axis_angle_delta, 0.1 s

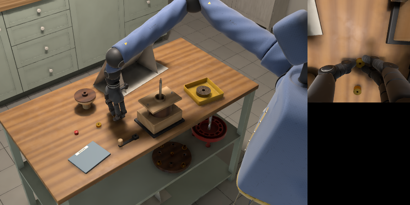R 848 -32 874, 0 0 -100, -92 39 0, 13, tips 0 -18 176, 15 18 178, -15 17 178. Camera 24 1093 2122, 36 -67 -64, -87 -49 1

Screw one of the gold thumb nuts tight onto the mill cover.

position: -0.3 -1.0 3.9; rotation: 0.03 0.01 1.00 3.0; gripper: 0.1; thumb: 0.0 1.1 -0.5; index: 0.0 -0.9 -0.3; middle: 0.0 -0.9 -0.3
